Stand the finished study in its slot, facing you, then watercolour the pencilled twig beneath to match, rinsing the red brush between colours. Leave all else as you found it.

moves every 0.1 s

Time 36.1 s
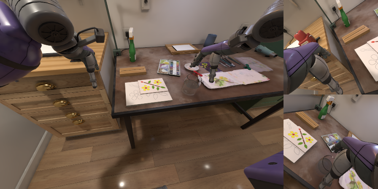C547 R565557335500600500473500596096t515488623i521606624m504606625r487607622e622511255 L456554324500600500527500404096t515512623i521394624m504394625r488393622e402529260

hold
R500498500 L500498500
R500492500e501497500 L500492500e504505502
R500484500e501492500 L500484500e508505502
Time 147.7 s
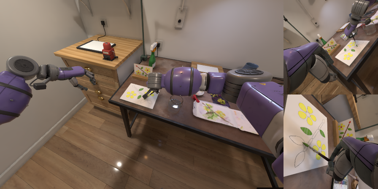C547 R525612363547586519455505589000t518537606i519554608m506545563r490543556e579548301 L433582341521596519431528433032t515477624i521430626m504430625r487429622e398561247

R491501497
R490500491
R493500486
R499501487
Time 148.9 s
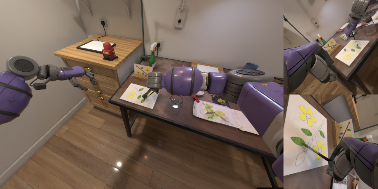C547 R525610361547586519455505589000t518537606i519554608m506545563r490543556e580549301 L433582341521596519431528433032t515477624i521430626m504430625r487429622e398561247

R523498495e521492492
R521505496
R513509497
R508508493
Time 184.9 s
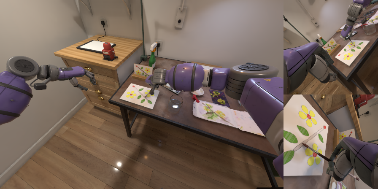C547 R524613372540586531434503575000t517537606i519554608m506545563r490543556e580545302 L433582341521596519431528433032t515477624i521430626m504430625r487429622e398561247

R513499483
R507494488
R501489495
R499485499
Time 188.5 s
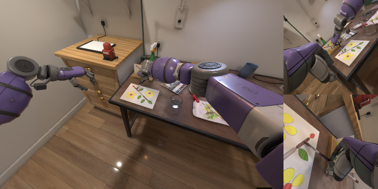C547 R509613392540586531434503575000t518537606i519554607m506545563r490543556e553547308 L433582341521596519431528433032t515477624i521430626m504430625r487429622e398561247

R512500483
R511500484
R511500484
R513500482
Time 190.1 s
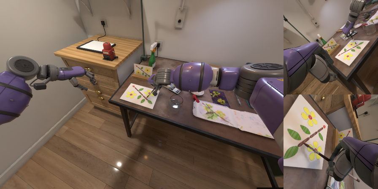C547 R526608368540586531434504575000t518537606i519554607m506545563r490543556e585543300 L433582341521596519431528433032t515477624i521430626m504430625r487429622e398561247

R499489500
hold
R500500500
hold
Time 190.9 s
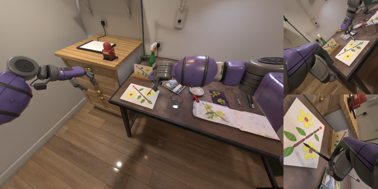C547 R527600367542586530434506575000t518537606i519554607m506545563r490543556e586539300 L433582341521596519431528433032t515477624i521430626m504430625r487429622e398561247

R516466490499503487500
R522466486499504483500
R527466483499504480500e503478500
R532472480498504480500
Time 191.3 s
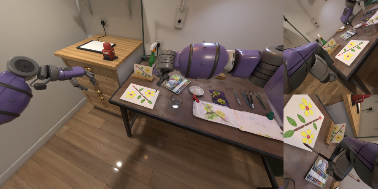C547 R537585361563573527442522578000t518537606i519554607m506545563r490543556e588531300 L433582341521596519431528433032t515477624i521430626m504430625r487429622e398561247

R538477478498504482500
R541486478498503486500
R542492479499503489500
R536500482499502492500
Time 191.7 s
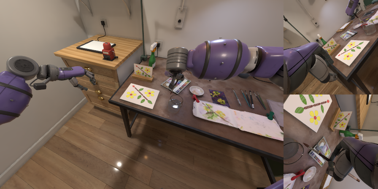C547 R555580352576560523450533580000t518537606i519554607m506545563r490543556e596528294 L433582341521596519431528433032t515477624i521430626m504430625r487429622e398561247

R527506485499501494500
R514517489500501496500
R504527491500501498500
R498533492e495509504
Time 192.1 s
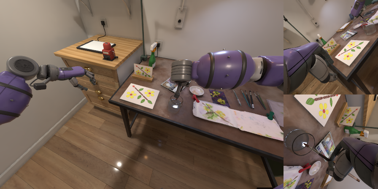C547 R560588347579557522452536580000t518537606i519554607m506545563r490543556e600530291 L433582341521596519431528433032t515477624i521430626m504430625r487429622e398561247

R496534493
R495532494
R497527494
R504513495
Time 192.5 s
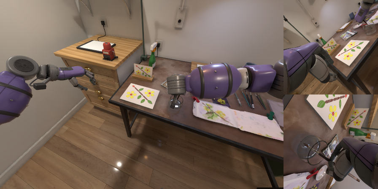C547 R558600344580557521453536580000t518537606i519554607m506545563r490543556e598535293 L433582341521596519431528433032t515477624i521430626m504430625r487429622e398561247

R511499496
R506492503
R496492510
R487498511
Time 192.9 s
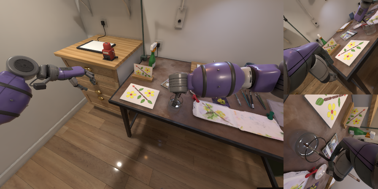C547 R559597346579557521452536580000t518537606i519554607m506545563r490543556e599534292 L433581341521596519431528433032t515477624i521430626m504430625r487429622e398561247

R486504506
R494508497
R505508490
R512502489
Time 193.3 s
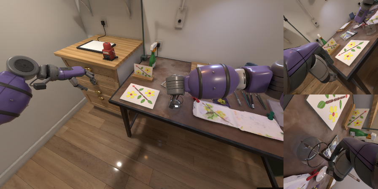C547 R558600345579557521452536580000t518537606i519554607m506545563r490543556e597536293 L433582341521596519431528433032t515477624i521430626m504430625r487429622e398561247

R514495494e511494491
R506491503
R495492510
R487499511
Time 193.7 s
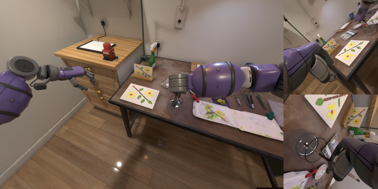C547 R560598346579557522452536580000t518537606i519554607m506545563r490543556e599534292 L433582341521596519431528433032t515477624i521430626m504430625r487429622e398561248

R486505506
R494508497
R505508490
R513502489
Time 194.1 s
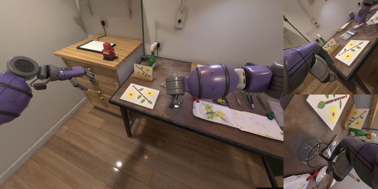C547 R558600345579557521453536580000t518537606i519554607m506545563r490543556e597535293 L433582341521596519431528433032t515477624i521430626m504430625r487429622e398561247

R514495494
R506491503
R495492510
R487498511
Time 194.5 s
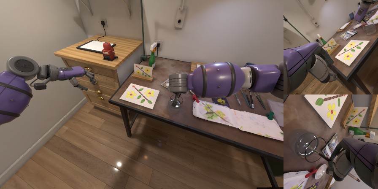C547 R560598346579557522452536580000t518537606i519554607m506545563r490543556e599534292 L433582341521596519431528433032t515477624i521430626m504430625r487429622e398561247

R486502507
R494492504e494494505
R503476503
R510464503
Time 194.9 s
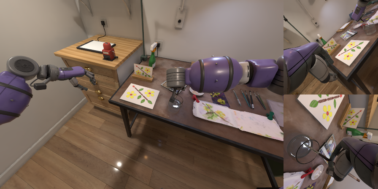C547 R558591348579557522452536580000t518537606i519554607m506545563r490543556e597532294 L433582341521596519431528433032t515477624i521430626m504430625r487429622e398561247

R513461502
R517466500501504503500
R523474497503508506500
R529485493505512509500
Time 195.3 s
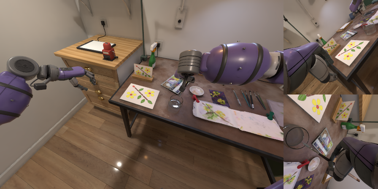C547 R566579348577561518456531584000t518537606i519554607m506545563r490543556e604528287 L433582341521596519431528433032t515477624i521430626m504430625r487429622e398561247

R533493490506515511500
R535499488507517512500
R534501487507517512500
R533502486507517513500
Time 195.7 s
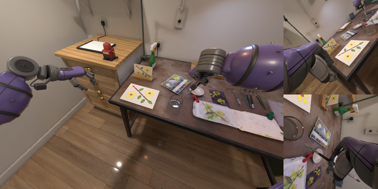C547 R578578343570571508471518594000t518537606i519554607m506545563r490543556e614529275 L433582341521596519431528433032t515477624i521430626m504430625r487429622e398561247

R532503486507517513500
R531505486507517513500
R531507485507517513500
R529508484506517513500
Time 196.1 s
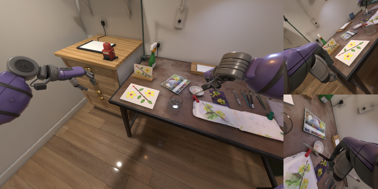C547 R592581335554584500496503600000t518537606i519554607m506545563r490543556e621529261 L433582341521596519431528433032t515477624i521430626m504430625r487429622e398561247

R528508484506518513500
R526509484507518513500
R524511484507517512500e508504469 Le500500501
R522511484507516512500t500511494i503487490
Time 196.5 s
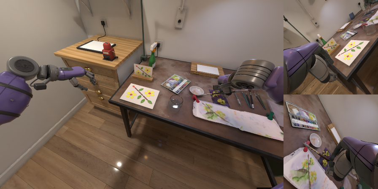C547 R602586328537593497522495597000t518537606i519554607m506545563r490543556e625529248 L433582341521596519431528433032t515477624i521430626m504430625r487429622e398561247

R521512485507517513500
R521512485507517513500
R519513485507517513500
R517512486507517513500
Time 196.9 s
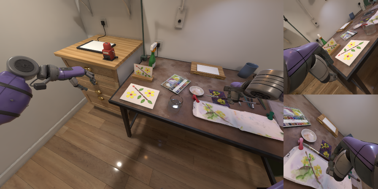C547 R610591322517598501547491588000t518537606i519554607m506545563r490543556e627530236 L433582341521596519431528433032t515477624i521430626m504430625r487429622e398561247

R516513486506517513500
R514512487506517513500e500507479
R512513488507517513500e500508479
R511512489507516512500e499507481
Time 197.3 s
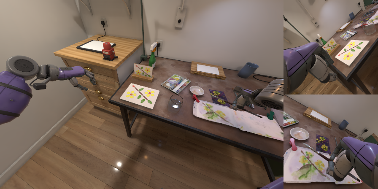C547 R614595318501600507566494575000t518537606i519554607m506545563r490543556e626532227 L433582341521596519431528433032t515477624i521430626m504430625r487429622e398561247

R510510490506515511500e499505484
R507508493505512509500e498506488 Le501501500
R504506496503508506500
R502503498502504503500
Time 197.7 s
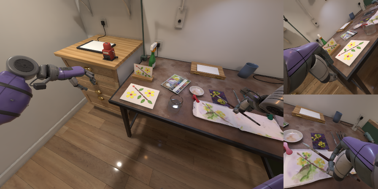C547 R617599315490598515579499561000t518537606i519554607m506545563r490543556e626535222 L433582341521596519431528433032t515477624i521430626m504430625r487429622e399562248

hold
R500500500500500500500
hold
hold
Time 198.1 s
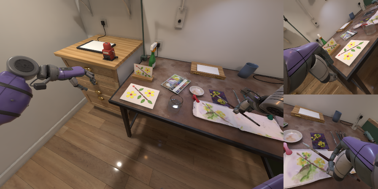C547 R617599315490598516579499561000t518537606i519554607m506545563r490543556e626535222 L433582341521596519431528433032t515477624i521430626m504430625r487429622e399562247

B500498501
B501494502
B502489503
B503484504
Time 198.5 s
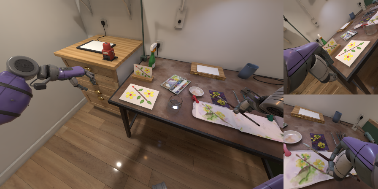C547 R617599315490598516579499561000t518537606i519554607m506545563r490543556e626535222 L433582341521596519431528433032t515477624i521430626m504430625r487429622e399562248

B503480505
B504476506
B505473507
B505469508
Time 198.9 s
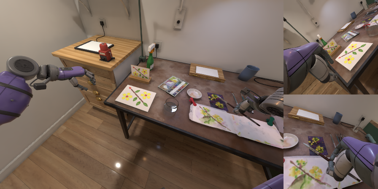C547 R617599315490598516579499561000t518537606i519554607m506545563r490543556e625535221 L433582341521596519431528433032t515477624i521430626m504430625r487429622e397562247

B505466509
B506465509
B506463509
B507462510
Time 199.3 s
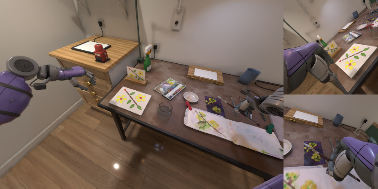C547 R617599315490598516579499561000t518537606i519554607m506545563r490543556e624535220 L433582341521596519431528433032t515477624i521430626m504430625r487429622e397562247

B507461510
B507461510
B506462510
B506463510
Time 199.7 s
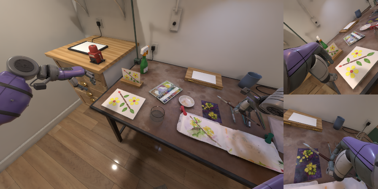C547 R617600315490598515579499561000t518537606i519554607m506545563r490543556e624535220 L433582341520596519431528433032t515477624i521430626m504430625r487429622e397562247

B506465509
B506467509
B505469508
B504472507
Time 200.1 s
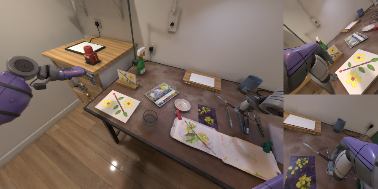C547 R617599315490598515579499561000t518537606i519554607m506545563r490543556e624535221 L433582341521596519431528433032t515477624i521430626m504430625r487429622e397562247

B504476506
B504480505
R499499500 B503484504
B502488504
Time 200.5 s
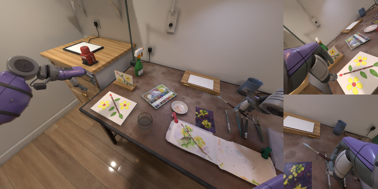C547 R617599315490598515579499561000t518537606i519554607m506545563r490543556e625535221 L433582341521596519431528433032t515477624i521430626m504430625r487429622e398562247

B501493502
hold
hold
hold
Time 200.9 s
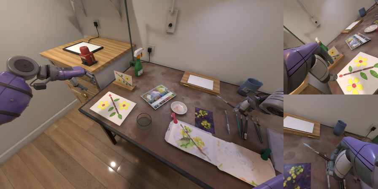C547 R617599315490598515579499561000t518537606i519554607m506545563r490543556e626535222 L433582341521596519431528433032t515477624i521430626m504430625r487429622e399562248

hold
hold
R503503500500505500500
R506505499500511500500
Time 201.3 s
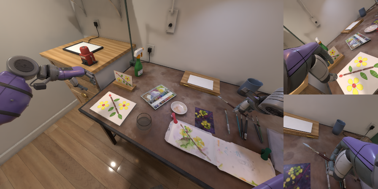C547 R618600315490598516582499557000t518537606i519554607m506545563r490543556e626535222 L433582341521596519431528433032t515477624i521430626m504430625r487429622e399562248

R508508499500516500500
R510510499500519500500
R511511500500521500500
R512511499500523499500
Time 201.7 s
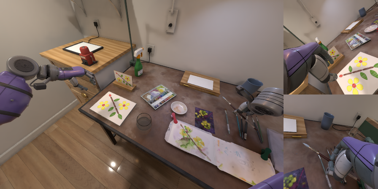C547 R622604314495598518595499532000t518537606i519554607m506545563r490543556e626535228 L433582341521596519431528433032t515477624i521430626m504430625r487429622e399562247

R512511499500523499500e500503521
R513512499500523499500
R513512500500523500500
R512512499500523500500e498494528
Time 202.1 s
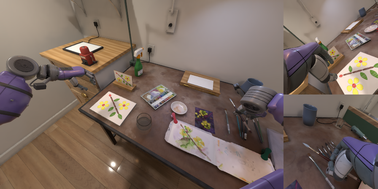C547 R628609314502598519600499498000t518537606i519554607m506545563r490543556e626536238 L433582341521596519431528433032t515477624i521430626m504430625r487429622e399562247

R512513499500523500500e497492529
R511516499500522500500e496491530
R511521500500520500500
R509525500500517499500
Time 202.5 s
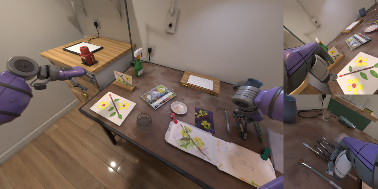C547 R633617314507598518595499468000t518537606i519554607m506545563r490543556e625533250 L433582341520596519431528433032t515477624i521430626m504430625r487429622e399562247

R505527500500511499500
R502524500
R500515499
hold
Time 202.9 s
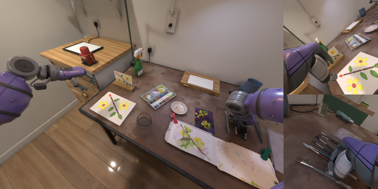C547 R634626313509598517592498462000t518537606i519554607m506545563r490543556e622533259 L433582341521596519431528433032t515477624i521430626m504430625r487429622e399562247

R500500500
hold
R500500501
R499503501500500501500
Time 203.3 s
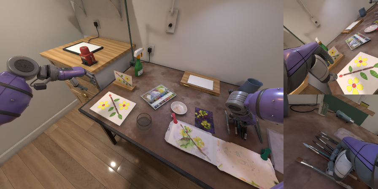C547 R634626314509598517593498462000t518537606i519554607m506545563r490543556e622533259 L433582341521596519431528433032t515477624i521430626m504430625r487429622e399562247

R499506500
R500506500
R500505500
R500504500t499511495
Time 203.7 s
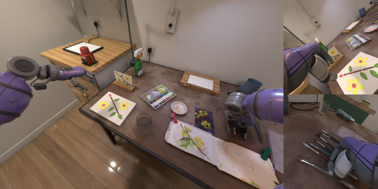C547 R634628314508598517593499462000t518537606i519554607m506545563r490543556e621533260 L433582341521596519431528433032t515477624i521430626m504430625r487429622e399562247

R500503500
hold
hold
hold
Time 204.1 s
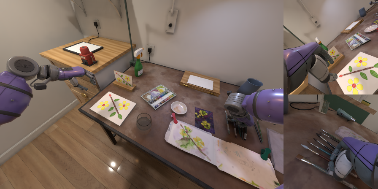C547 R634629314508598517592499462000t517537606i519554608m506545563r490543556e621533261 L433582341521596519431528433032t515477624i521430626m504430625r487429622e399562247

hold
hold
R499500500
hold
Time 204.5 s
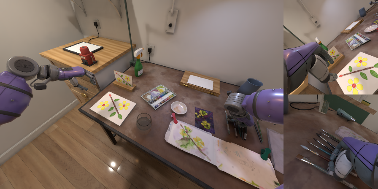C547 R633629314508598517592499462000t516537606i519554608m506545563r490543556e621533261 L433582341521596519431528433032t515477624i521430626m504430625r487429622e399562247

hold
hold
R500500499500501500500t501505498i502492495
Rt501500500i500499500
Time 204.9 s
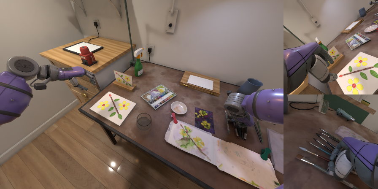C547 R633629313509598517592499461000t517537606i520554608m506545563r490543556e621533261 L433582341521596519431528433032t515477624i521430626m504430625r487429622e399562247

Rt500499500i499501500
R501498500t500498500i499502500
R501493500t500498500i500503500
R500485500t500497500i500504500m500500501
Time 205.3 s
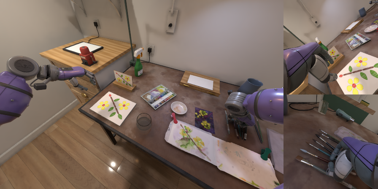C547 R634627313509598517592499461000t517535606i519556608m506545563r490543556e621533260 L433582341521596519431528433032t515477624i521430626m504430625r487429622e399562247

R499475499t500492501i499509499m500499505r500498505
R499466497m500498507r500499505e508495479
R495459492t501496500i499505500m500499507r500500506e508493473 Le500498499
R491457485m500500506r500499505
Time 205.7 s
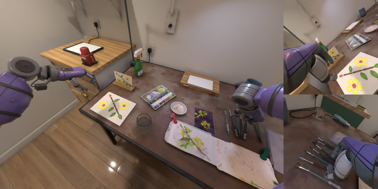C547 R633615312508598518592499461011t517528607i518565608m506543570r490542561e624532251 L433582341521596519431528433032t515477624i521430626m504430625r487429622e399562248

R488460477r500499505
R487467475r500499503
R488476478
R490484484
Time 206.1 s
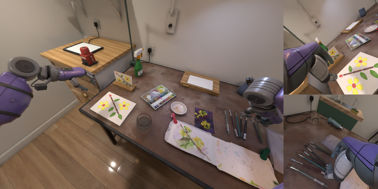C547 R628600303509598518592499461011t518528607i517565608m506543573r490540566e626530238 L433582341521596519431528433032t515477624i521430626m504430625r487429622e399562248

R495492491
R498497497m500500501
hold
hold
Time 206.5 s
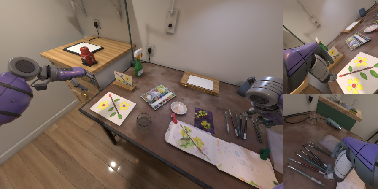C547 R626598300509598517592499461011t518528607i517565608m506543574r490540566e627530236 L433582341521596519431528433032t515477624i521430626m504430625r487429622e399562247

hold
hold
hold
hold
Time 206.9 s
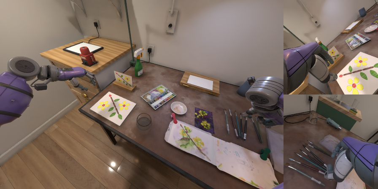C547 R626598300509598517592499461011t518528607i517565608m506543574r490540566e627530236 L433582341521596519431528433032t515477624i521430626m504430625r487429622e399562247

hold
hold
hold
hold
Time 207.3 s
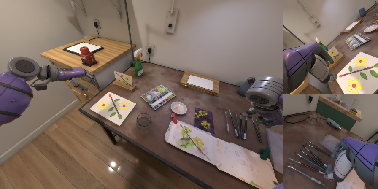C547 R626598300509598517592499461011t518528607i517565608m506543574r490540566e627530236 L433582341521596519431528433032t515477624i521430626m504430625r487429622e399562247

hold
hold
hold
hold
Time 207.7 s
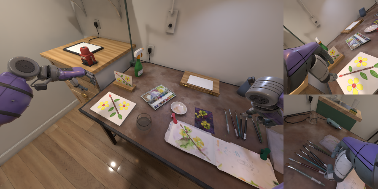C547 R626598300509598517592499461011t518528607i517565608m506543574r490540566e627530236 L433582341521596519431528433032t515477624i521430626m504430625r487429622e399562247

done
